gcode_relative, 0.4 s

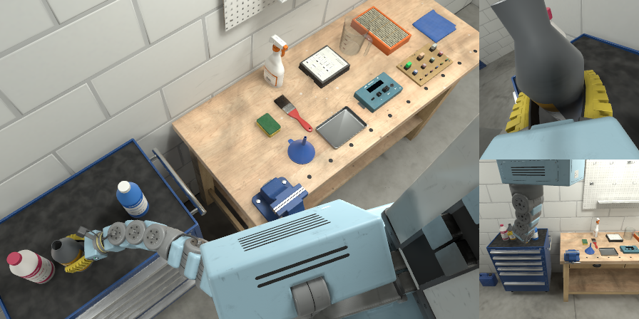R 749 -402 130, 91 -8 -41, -9 -100 0, 73. Base. Camera 299 43 1396, -12 -44 -89, -96 27 -1

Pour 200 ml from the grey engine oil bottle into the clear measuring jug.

G91 G1 X-17.4 Y45.5 Z58.1 A0.1 B0.1 C7.0 S63.7
